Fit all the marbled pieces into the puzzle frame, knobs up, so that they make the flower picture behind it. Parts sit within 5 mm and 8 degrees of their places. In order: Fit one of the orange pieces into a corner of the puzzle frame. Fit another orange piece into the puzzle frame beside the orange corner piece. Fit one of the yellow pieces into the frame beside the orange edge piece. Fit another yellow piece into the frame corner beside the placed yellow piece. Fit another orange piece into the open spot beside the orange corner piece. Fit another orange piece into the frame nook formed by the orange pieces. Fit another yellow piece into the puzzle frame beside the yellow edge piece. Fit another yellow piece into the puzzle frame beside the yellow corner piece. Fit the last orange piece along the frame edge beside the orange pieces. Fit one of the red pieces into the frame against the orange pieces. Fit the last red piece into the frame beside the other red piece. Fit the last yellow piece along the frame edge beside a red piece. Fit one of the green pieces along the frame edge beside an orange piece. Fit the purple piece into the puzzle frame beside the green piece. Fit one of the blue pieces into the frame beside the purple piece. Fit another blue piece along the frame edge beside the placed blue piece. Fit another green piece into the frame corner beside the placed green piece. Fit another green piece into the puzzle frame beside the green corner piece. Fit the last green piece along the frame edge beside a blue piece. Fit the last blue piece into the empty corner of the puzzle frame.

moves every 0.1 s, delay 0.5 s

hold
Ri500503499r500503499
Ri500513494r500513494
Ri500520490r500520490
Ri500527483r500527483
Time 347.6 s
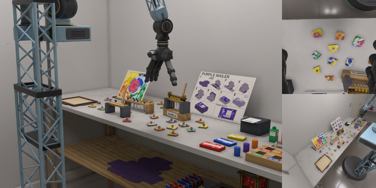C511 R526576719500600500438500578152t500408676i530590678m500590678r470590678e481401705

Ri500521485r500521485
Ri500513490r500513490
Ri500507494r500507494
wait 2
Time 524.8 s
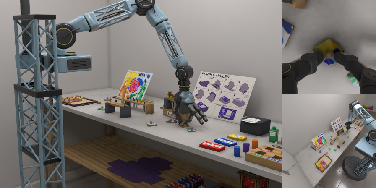C511 R559641755500600500585500448016t500479676i530624657m500518678r470624657e502475781

R499490501t500507497i500493506m500489495r500493506
R496478504i500492506r500493506
R488461512t500508497i500492506m500489496r500492506
R479447522499499500500i500492506r500492506
R468439534499498500500i500492505r500492506
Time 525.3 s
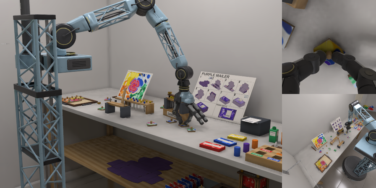C511 R559642755500600500585500448008t500483676i530624657m500514679r470624657e502475781

R458438544500497501500i500492505r500492505
R452443549500497501500i500492505r500493504
R450449552500497501500i500492505r500495503
R447459555499497501500i500492505r500494503e441461532
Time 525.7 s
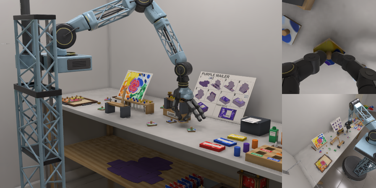C511 R557634757500600500585500448007t500483676i530616664m500514678r470616664e499467782

R443471559500496502500i500493503e443470532
R441482560500496502500
R442488560500496501500i500497501r500496502
R443491559500497501500
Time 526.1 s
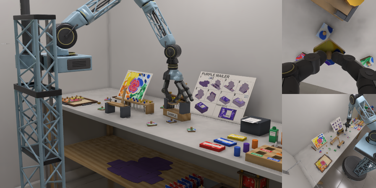C511 R542609773501600500587499451007t500484676i530606671m500514678r470606671e479444792

R443492558500497501500i500498501r500496502e456486519
R443494558500496501500e465485507
R443495559500496501500e474485497
R443496560500496501500e480488495
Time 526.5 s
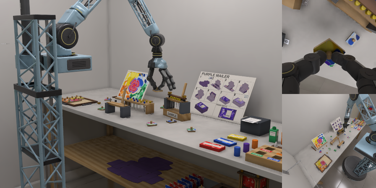C511 R520596795501600500589499455007t500484676i530597675m500514678r470600674e456430803

R442497561500497501500e483491498
R441500561500497500500e483497506
R441507560501497501500
R441512561501496501500
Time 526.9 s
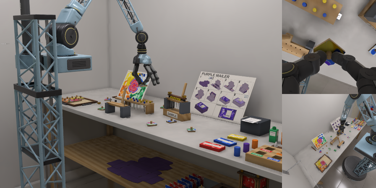C511 R496593819501600500591499459007t500484676i530595676m500514678r470596676e438424810

R441515561501496501500
R440516561500496500500
R441518560501497500500
R441519560501497500500
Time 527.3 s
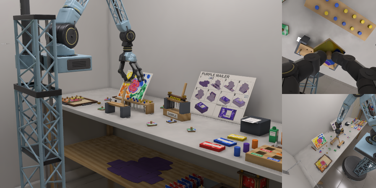C511 R473592843501600499593499464007t500484676i530595676m500514678r470596676e429420811

R442521560501497501500
R442521560501496501500
R442523560501496500500
R441524560501496500500
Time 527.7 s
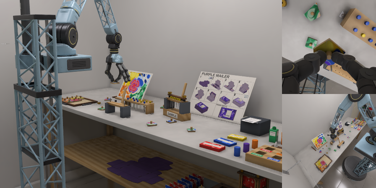C511 R448598867500600499595499469007t500484676i530595676m500514678r470596676e415426824

R441526560501497500500
R444528558501497500500
R449531553501497500500
R457535544501497501500
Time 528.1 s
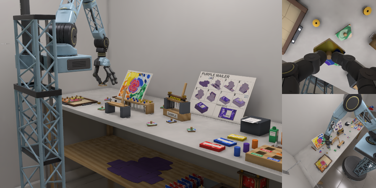C511 R427605888500600499596500473007t500484676i530595676m500514678r470596676e399437838

R470539532
R482538520502499501500
R492531509
R498521503
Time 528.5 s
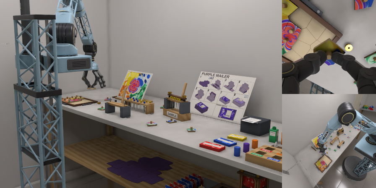C511 R401617915501600499598499478007t500484676i530595676m500514678r470596676e383454850

R502510500501500500500
hold
hold
hold
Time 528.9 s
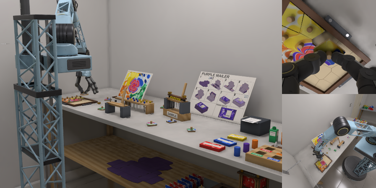C511 R386632930500600498598500481007t500484676i530595676m500514678r470596676e375472859

hold
hold
hold
R501499499
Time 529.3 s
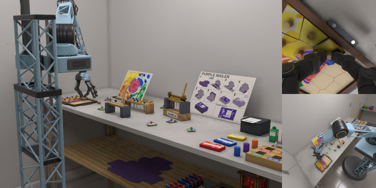C511 R386637930500600499598500482007t500484676i530595676m500514678r470596676e375476861

hold
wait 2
R500500500
R499501500
R498502500499499499500
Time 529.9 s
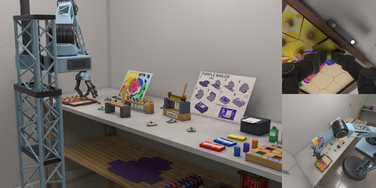C511 R386637930500600500598500482007t500484676i530595676m500514678r470596676e375476861

R499504500
R499505500
R500506500
R500505501
R500505501
R500503501
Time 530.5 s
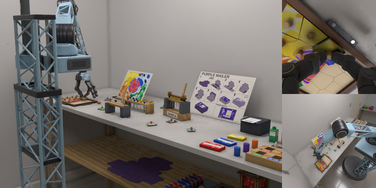C511 R386637930500600500598500482007t500484676i530595676m500514678r470596676e374477861

hold
R500500500
hold
hold
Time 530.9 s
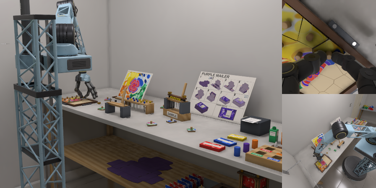C511 R386640931501600499598499483007t500484676i530595676m500514678r470596676e374479861

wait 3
Rt500505498m500492497r500499500
Rt500501500m500498500r500499500
Rt500499500m500501500r500501500
Rr500501500
R500499499t500499500m500501500
R500498499t500499500
R500493500t500496500m500504500
R501487499t500491500i500512494m500508500r500512493
R505480496500499500500t500490500i500517491m500510500r500517490
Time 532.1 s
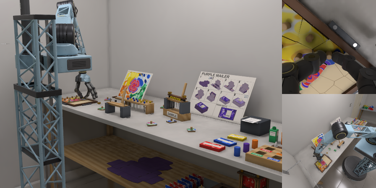C511 R385640931501600499598499483009t500483676i530595676m500515678r470596676e374479862

R511478490500496500500i500517490r500516490
R522483482500492501500i500516489r500516489
R533492473500489501500i500514490r500513490
R545498464500486500500i500510492
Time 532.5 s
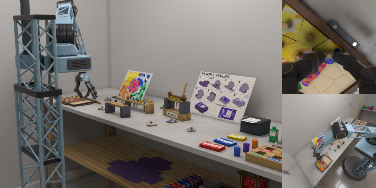C511 R385639931501600499598499483014t500480676i530595676m500518678r470596676e374479861

R551499458500483500500r500503497
R554500455500481500500r500504496
R556500455500481500500i500501499
R555501454499482500500i500501499
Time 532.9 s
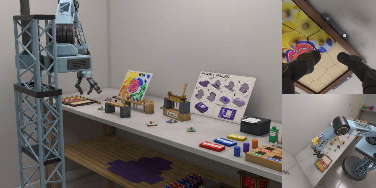C511 R392632926501600499599499490031t500472676i530617664m500526678r470618662e377470859

R554500455499482501500
R550500458500483501500
R545500464500485500500
R534504472500489500500
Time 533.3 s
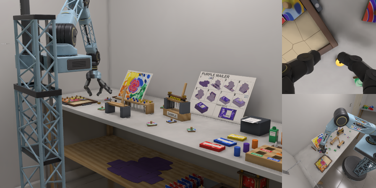C511 R409631912501600500599499511032t500471676i530624658m500527678r470621661e395462855

R522507481499493500500
R512511490499496500500
R505511496
R500508500
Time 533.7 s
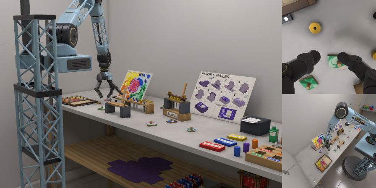C511 R431631894500600500593500536032t500471676i530624657m500527678r470621660e417456849

hold
hold
hold
R501502500t500503500m500496500r500504496
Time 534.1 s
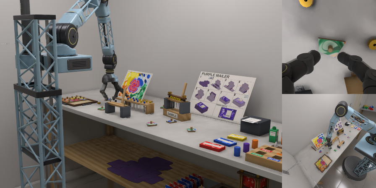C511 R441635885500600500588500548032t500471676i530625657m500527678r470621660e428456846

R502506500t500505500m500494500
R502511500m500494500
R501514500t500505500m500494500r500504496
R501512500t500505500m500494500
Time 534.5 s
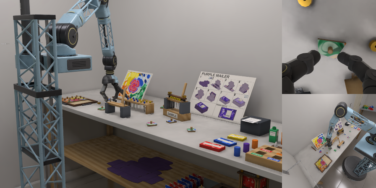C511 R441636885500600500588500548032t500471676i530625657m500527678r470621660e428458847

R501508500t500505500m500494500
R500504500t500505500m500494499
Rt500505500m500494499
Rt500505500m500499500
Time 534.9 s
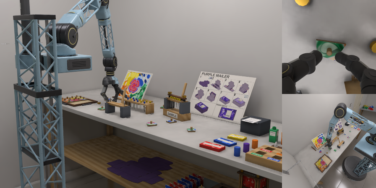C511 R442639885500600500588500548022t500476676i530625657m500521678r470620661e428460848

Rt500501500m500498499
Rt500502498i500497502m500493497r500503497
R501500500t500505497i500493506m500488495r500499501
R500495500t500506497i500492506m500487495r500495504
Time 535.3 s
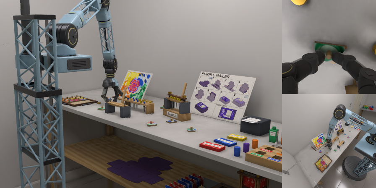C511 R442642885500600500588500548010t500481676i530625657m500515678r470620661e429463850

R499488500500499500500i500492506m500489496r500494505
R493478501500495500500i500492506m500491497r500493505
R486471503500490500500t500503499i500492505m500495498
R473475505500480500500t500502500i500492505m500496499r500499500
R460485508500471500500i500494504r500504497
R447494511500462500500t500503499i500496503m500494498
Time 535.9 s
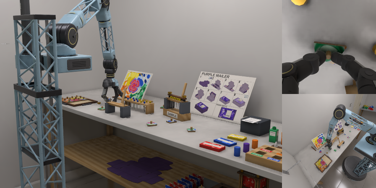C511 R442641885500600500588500548007t500482675i530619662m500513677r470617664e429463849

R439498513500456500500t500504498i500496503m500493497
R434499513500452500500t500505498i500494503m500492497r500503498
R434500513500451500500t500506498i500493504m500491496r500501499e474503508
R434500514500452500500i500494503m500490496e476505508
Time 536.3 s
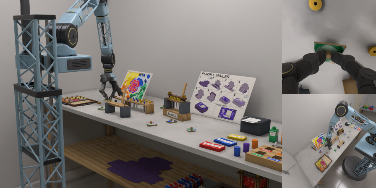C511 R437632886500600500580500560008t500482675i530609668m500513678r470607671e425455846

R434500514500452500500t500507498i500495502r500500499
R436499513500453500500i500496502m500489496
R439499513500455500500r500503498
R448500510500462501500
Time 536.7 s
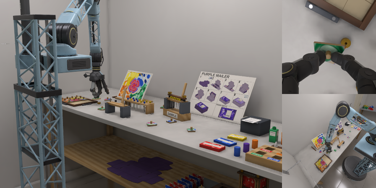C511 R416630890500600500541500591007t500482675i530604672m500513678r470609670e414453848

R460502508500471501500
R475508505501482501500
R486514503501490500500
R494516501500496500500
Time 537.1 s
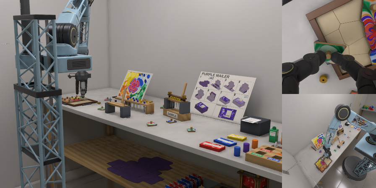C511 R390630896500600500473500596007t500483675i530596675m500513678r470604673e404456851

R498513500t500505498m500493497
Rt500503499i500503498m500496498r500506496
R501502500i500507496r500508495
Ri500509496m500495498r500509494
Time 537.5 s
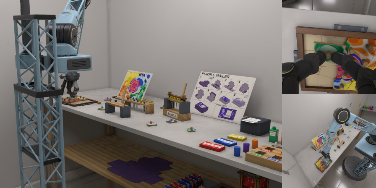C511 R369631900500600500429500570007t500483676i530595676m500513678r470604673e399460854

Ri500508496
hold
R500500500i500502498r500502498
R500501501501502501500
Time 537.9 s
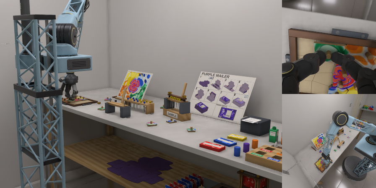C511 R368637900500600500426500567007t500483676i530596676m500513678r470605673e397464857

R500503501
R501504500501501500500
R500505500
R499505500
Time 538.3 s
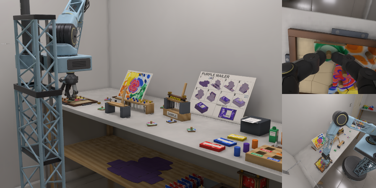C511 R368637900500600500426500567008t500483676i530605671m500514678r470613667e397464857

R499505500
R499505500
hold
hold
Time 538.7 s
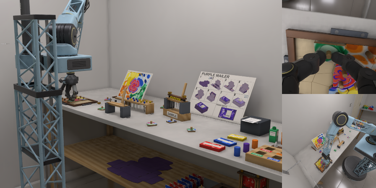C511 R368638901499600501427499569008t500483676i530606670m500514678r470609669e397465857

hold
R500500499
hold
R499500499
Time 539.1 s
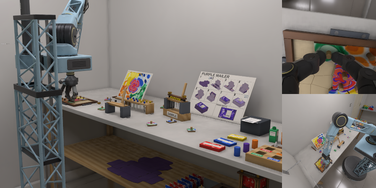C511 R367640901499600501427499569008t500483676i530606670m500514678r470609670e395466858

R499501499
hold
hold
Rt500502499i500501500m500495498r500505497
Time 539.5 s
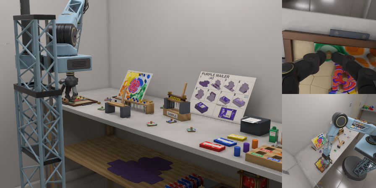C511 R367640901499600501427499569008t500483676i530606670m500514678r470609670e395467858

Rt500501500i500501500m500498500r500502499
Rt500499500i500499500m500501500r500499500
Ri500499500
R500500500t500499500m500501500
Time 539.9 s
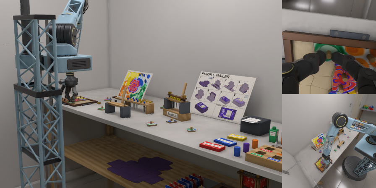C511 R367640901500600501427499569008t500483676i530606670m500514678r470609670e395467858

R500498500t500498500m500501500
R500493500t500496500m500503500
R500486499t500492500i500506497m500508500r500509495
R505474495500502500500t500490500i500512492m500510500r500514490
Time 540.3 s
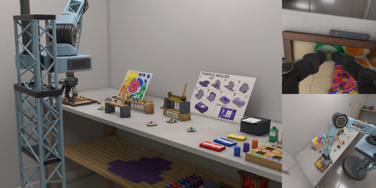C511 R367640901500600501427499569008t500482676i530607670m500514678r470610669e395467858

R511464490500504500500t500493500i500514491m500508500r500512491
R521464480500506500500i500511492r500516488
R530470470500509500500i500506495
R541475460499512500500i500502498r500509493
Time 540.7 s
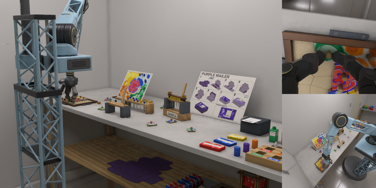C511 R367639901499600501427499569012t500480675i530606670m500516678r470603674e395466857

R547476455499514500500i500504496r500505495
R551477451499515500500r500504496
R551479450499516500500r500504496
R551480450499516500500r500503497
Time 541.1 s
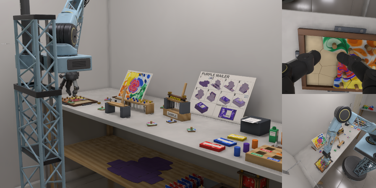C511 R371627897499600502431498572030t500472676i530622660m500526678r470612667e398454851

R551480450499516500500r500503497
R552481450499515500500
R552482450499515500500r500503497
R551484450499515500500r500503497
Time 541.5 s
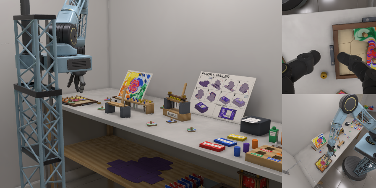C511 R389617879500600502445498584031t500471676i530621660m500526678r470620661e405440840

R551484451499515500500r500503497
R549486452499515500500r500503497
R546487455499514500500
R544489456499513500500r500505496
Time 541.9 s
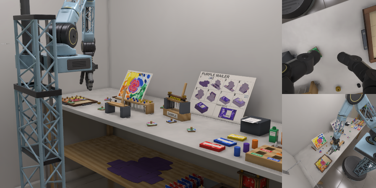C511 R410609859500600502465498594031t500471676i530621660m500526678r470619662e416428827

R543490458499513499500r500506495
R544490457499513499500r500506495e517491468
R547490454499514500500r500505496e515491466
R548491452499515500500r500505496e517493467
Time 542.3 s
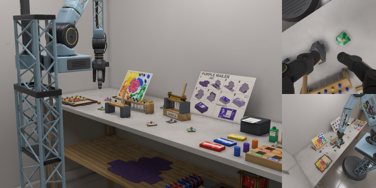C511 R430602840499600502486498599031t500471676i530621660m500526678r470616664e429421811

R548495453499515500500r500505496e518497471
R546500455499514500500e521501476
R546511455499514500500e531510479
R547521453500514499500e541518479
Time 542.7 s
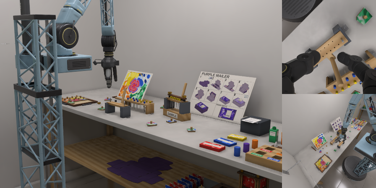C511 R448598822500600501504499600031t500471676i530621660m500526678r470619662e439416797

R549528451500515499500
R550530450499515499500
R550531450499515500500
R550533450499515500500
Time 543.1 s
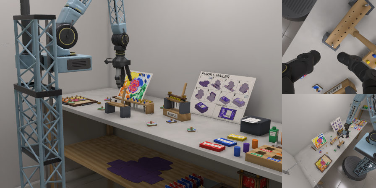C511 R468596804499600501525500597031t500471676i530621660m500526678r470624658e448415783

R546540453500514499500
R541548458500513499500
R531548469500510499500
R522542478500507499500
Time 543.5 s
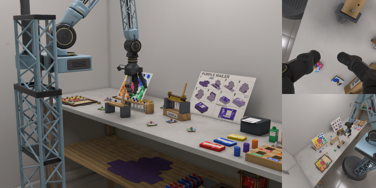C511 R487606784500600501544500590031t500471676i530621660m500526678r470625657e466423773

R511530489
R504519496
R501509501
hold
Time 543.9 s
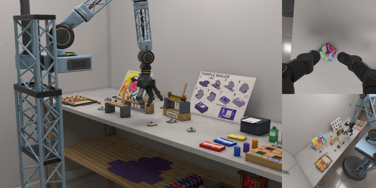C511 R506622766499600500561500579031t500471676i530621660m500526678r470625657e486439760

hold
hold
hold
hold
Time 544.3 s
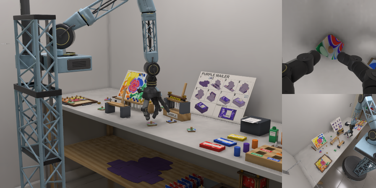C511 R512636759499600501566500575031t500471676i530621660m500526678r470625657e496452756

R499499501
hold
hold
R500500500
hold
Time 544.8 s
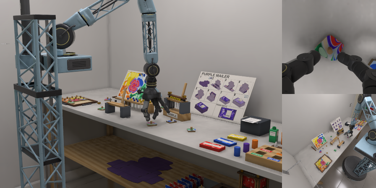C511 R512636760500600500566500575031t500471676i530621660m500526678r470625657e496452756

hold
R501503501t500502501i500504496m500496500
R501506501t500504501m500494500
R501510501t500505500
R501512500t500506500i500504496m500494500
